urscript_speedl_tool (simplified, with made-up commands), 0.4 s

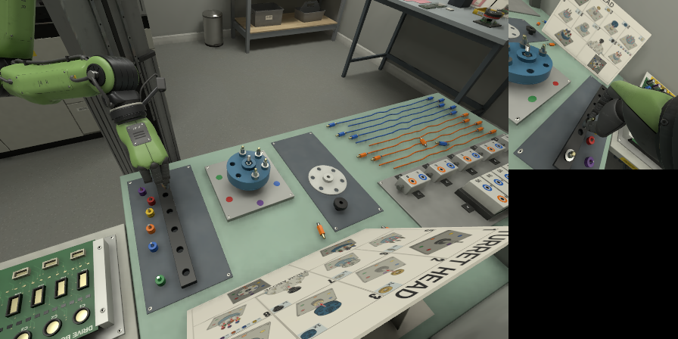R -182 433 358, 0 100 0, 52 0 -85, 0, tips 15 37 124, 16 57 125, 7 44 69, -10 40 61. Base. Camera 1365, 4 74 67, 100 -5 0

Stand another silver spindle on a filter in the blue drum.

speedl(in_tool([0.160, 0.069, -0.072, 0.00, 0.00, -0.36]), a=5)
rq_move(254)
set_thumb([0.000, 0.000, 0.000])
set_index([0.000, 0.000, 0.000])
set_middle([0.000, 0.000, -0.008])
set_ring([0.000, 0.003, -0.007])
set_base([0.000, 0.000, 0.000])
